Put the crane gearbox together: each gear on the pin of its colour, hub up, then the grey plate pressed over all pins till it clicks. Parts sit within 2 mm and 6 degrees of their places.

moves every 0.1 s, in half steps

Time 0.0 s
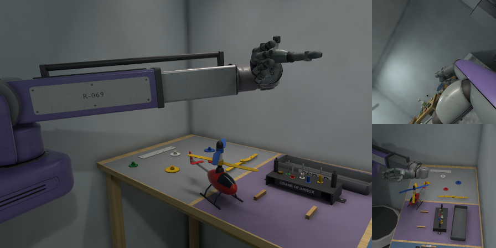C512 R549496386543486411410488459093t515490622i521603619m504605623r487605619l472601598e528511436

R498498499
Rm500499500
Ri498500500m500485501r500493502l500498501
Ri496500500m500461494r500464501l501481507
Ri495500500m501442477r501442485l504457503
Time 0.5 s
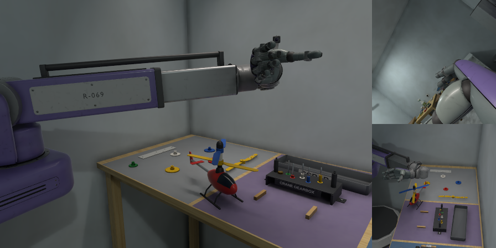C512 R549496386543486411410488459086t515490622i518603619m504578622r487584623l472591603e528511435

Rm502448466r503439464l509439482
Rm502470470r504461461l509451468
Ri499500500m501489483r503483472
Rm501497493l503493484
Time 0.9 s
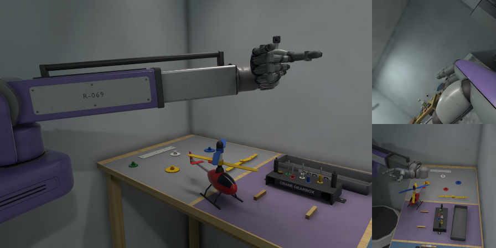C512 R549496386543486411410488459065t515490622i516603619m506537588r491532582l481534575e528511435

Rr500499495l502498494
B496498500
Rr500500498l501500498 B484492500
B470485500
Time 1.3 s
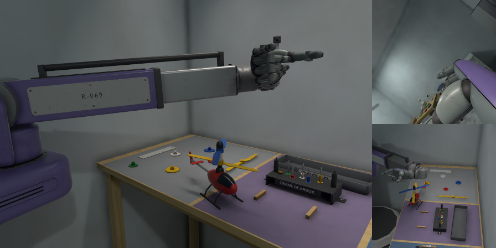C512 R549496382543486411410488459065t515490622i516603619m506536587r491532579l481532571e528511433

B458479500
B453477499
B454477499
B463482500
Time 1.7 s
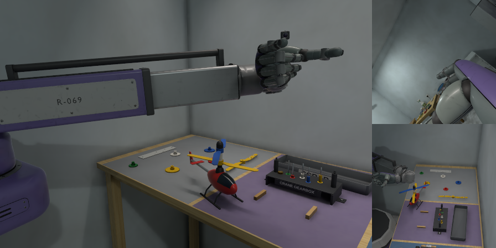C512 R546496359543487411410488459065t515490622i516603619m506536587r491532578l481533571e525511412

R500500504 B477488500
hold
hold
hold
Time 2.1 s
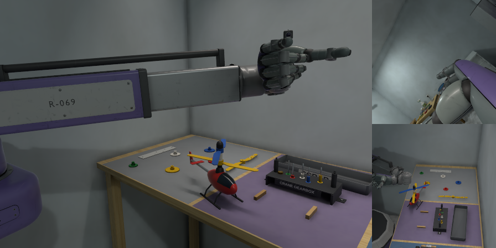C512 R545496356543486411410488459065t515490622i516603619m506536587r491532578l481533571e524511406

hold
hold
hold
hold
R513496511498490506500t500503500i500498501
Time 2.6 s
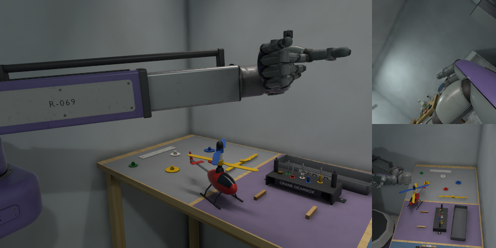C512 R545496356543486411410488459065t515490622i516603619m506536587r491532578l481533571e524511405

R528494523495480513500t500506500i500495502
R540494536493472519500t500509500i500492502
R544494542492470521500t500510500i499491502
R546494549492468522500t500511500i499490502
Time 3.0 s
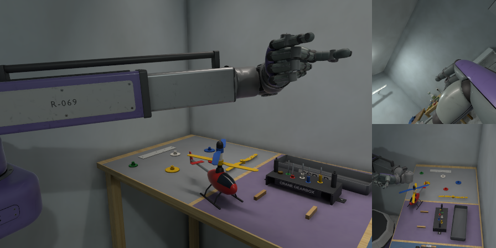C512 R553495362558489419420476445052t515499622i516595621m506536587r491532578l481533571e522512410

R546494554490468522500t500511500i500494501
R545494557487466523500t500511500i500494501
R541496560487466523500t500509500i500493501
R539498566485466522500t500506500i500491501
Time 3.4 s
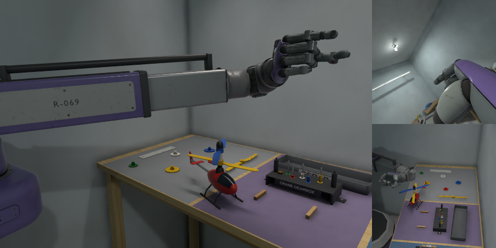C512 R563494375576494435439460432035t515512622i515587622m506536587r491532578l481533571e517513416

R536500569486468520500t500504500i500490501
R535502573483468522500t500504500i500492500
R532502574483470522500t500504500i500494500
R529502577482468521500t500506500i500494500
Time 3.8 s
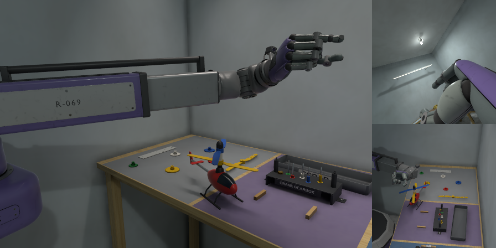C512 R571495389588500453460445427024t515517622i515576623m507536587r491532578l481533571e513514422

R525504582482468521500t500507500i500495500
R522508583480468520500t501509498i501485498m500499499r500499498l501500499
R519508586478470519500t500495500i500498500m499500500r500500499l501500500
R513510584478470519500t500496500
